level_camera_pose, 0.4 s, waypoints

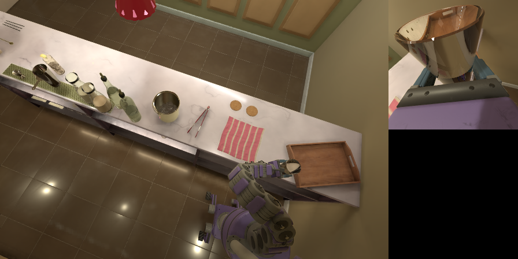R 648 1138 163, 95 29 9, 9 1 -100, 80. Base. Camera 1339, 5 94 34, 100 -5 0
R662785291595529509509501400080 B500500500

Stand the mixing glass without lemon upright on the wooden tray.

R698785297596529500500501400071
